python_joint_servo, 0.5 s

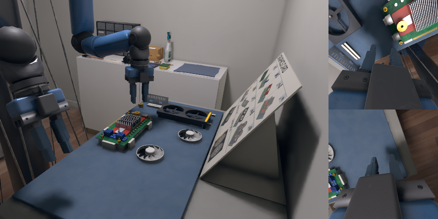R joints 12 -20 127 0 -79 0, 401 -285 969, 46 -10 -88, -21 -98 0, 28. L joints -14 -9 116 0 -106 -26, 364 143 933, 0 0 -100, -65 -76 0, 35. Torso joints 802. Base. Camera 738 -577 1253, -32 86 -41, 93 37 6
right.servo_j([0.215, -0.353, 2.209, 0.002, -1.372, -0.005])
right.gripper.move(0.028)
left.servo_j([-0.249, -0.163, 2.020, 0.001, -1.857, -0.456])
left.gripper.move(0.035)
torso.move(0.802)
base.move(0.000, 0.000, 0.000)

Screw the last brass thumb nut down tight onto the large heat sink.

left.servo_j([-0.185, -0.204, 2.041, 0.000, -1.836, -0.153])
